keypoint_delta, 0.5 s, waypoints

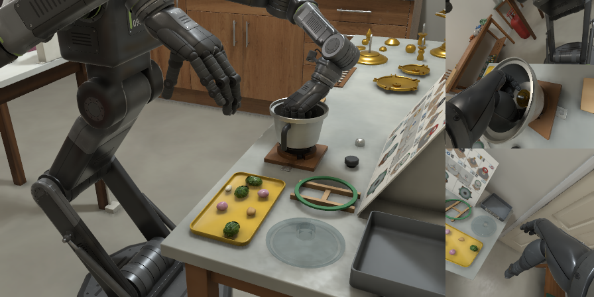R -43 265 694, 0 100 0, 90 0 -44, 96, tips 15 -12 123, 21 106 124, 4 106 125, -13 107 122, -28 104 102. L 175 519 1088, 2 100 -6, 93 0 37, 30, tips 15 -16 124, 15 -77 125, 6 -43 71, -10 -41 61, -22 -39 56. Base. Camera 584, -1 46 89, 100 3 0

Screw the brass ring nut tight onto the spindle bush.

R500500500 L495500496482500540540500474t500500500i500500500m500499503r500501504l501500504 B500500500
